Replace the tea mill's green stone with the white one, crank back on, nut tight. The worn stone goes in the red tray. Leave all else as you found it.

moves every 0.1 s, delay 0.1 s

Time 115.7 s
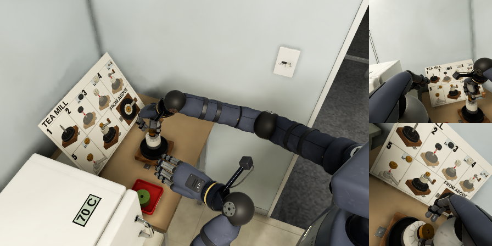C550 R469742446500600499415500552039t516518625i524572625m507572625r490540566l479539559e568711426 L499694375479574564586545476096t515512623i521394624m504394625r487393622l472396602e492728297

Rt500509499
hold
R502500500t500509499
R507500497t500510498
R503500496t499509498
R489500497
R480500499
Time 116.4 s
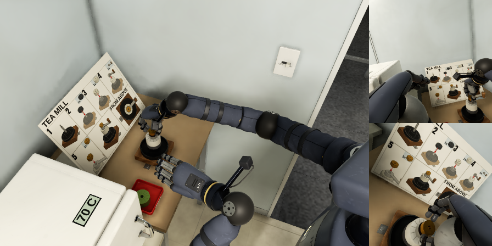C550 R470742446500600499415500552033t515524624i524572625m507572625r490540566l479539559e570712427 L499695375479574564586545476096t515512623i521394624m504394625r487393622l472396602e492728297

R479500501t501506499
R483501506t502511499
R489502513t499513499
R496502516
R503501516t495506499
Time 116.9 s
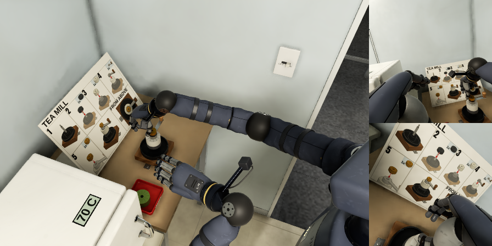C550 R461743447500600499415500552031t519526624i524572625m507572625r490540566l479539559e561708422 L498695374479574564586545476096t515512623i521394624m504394625r487393622l472396602e492728297

R508500514t494501499
R513501511t493496500
R515502505t493492501
R515502500t495488502
R513501493t497485502
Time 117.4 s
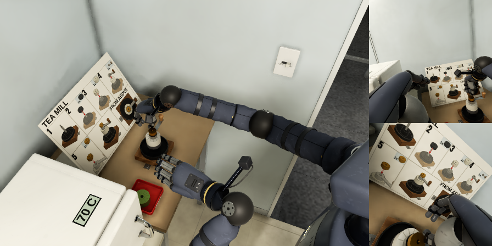C550 R466742452499600500415500552024t513534622i524572625m507572625r490540566l479539559e564708425 L499695375479574564586545476096t515512623i521394624m504394625r487393622l472396602e492728297

R509501487t500485502e510505506
R502500484t502488502
R496500485t504493501
R490500488t506497501
R488501493t505501500
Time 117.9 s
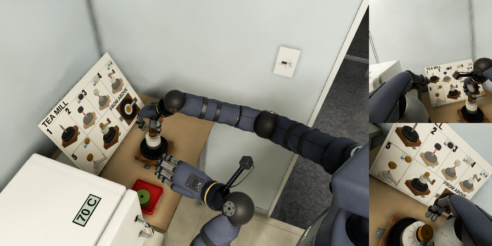C550 R468742446499600500415500552043t511514625i524572625m507572625r490540566l479539559e568710426 L499695375479574564586545476096t515512623i521394624m504394625r487393622l472396602e492728297

R487501500t505505500
R488501506t503507500
R491500510t501509500
R495501514t498512499
R501501516t495512499
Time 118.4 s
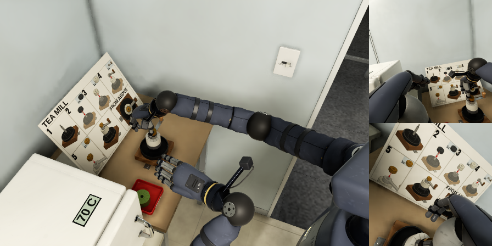C550 R462743447500600499415500552044t521513625i524572625m507572625r490540566l479539559e562707423 L499694374479574564586545476096t515512623i521394624m504394625r487393622l472396602e492728297

R507501517t492512499
R513501515t489510499
R518501513 L502500503
R520502508t484500499
R520502504t482493500
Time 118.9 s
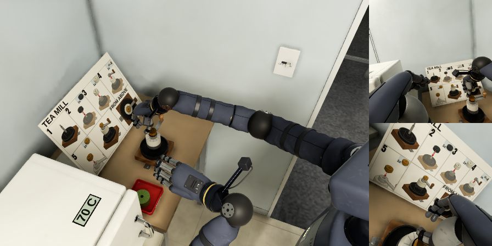C550 R463742450499600499415499552023t528535622i524572625m507572625r490540566l479539559e563707424 L498695374479574564586545476096t515512623i521394624m504394625r487393622l472396602e492728296

R517504498t479485502
R512505493t478478503
R511505490t480470505
R515503490t482463506 L501499498
R518503493500488498500t485456507 L503498498
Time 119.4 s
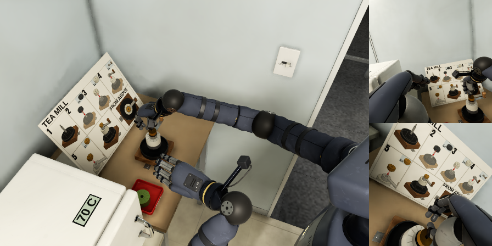C550 R466742447498600500415498552008t513549615i524572625m507572625r490540566l479539559e567710426 L498695375480574564586545476096t515512623i521394624m504394625r487393622l472396602e492728297

R517502496500469498500t487447507
R515501497500466499500t489439507
R515501499500481499500t493437507
Rt496438507
R518503502t500438506 L507497500
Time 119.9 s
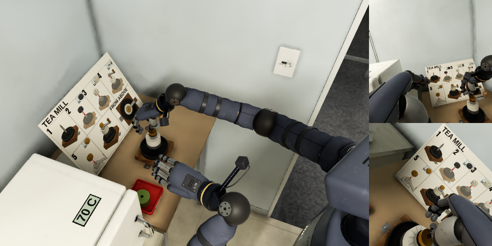C550 R466741445498600500401498517008t507550616i524572625m507572625r490540566l479539559e569710428 L497695375480574564586544476096t515512623i521394624m504394625r487393622l472396602e492728296

R519503503t503438505
R516499502t504433504i500505500m500506500
R510493499t506427501i500511500m500511500
R507487497500503498500t508428500
R509485496500507498500t512431498 L508496496
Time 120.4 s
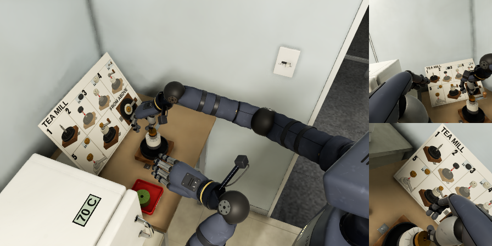C550 R464740446498600500402498517023t510542621i524580625m507580625r490540566l479539559e568708428 L497696376480574564586544476096t515512623i521394624m504394625r487393622l472396602e492728297

R516484494500513499500t513437496
R524485492500517499500t514443495
R523494494500519500500t503494497e504502502
R513496497500519500500t494522504 L505498496
R500502501500515499500t491526504 L492502501
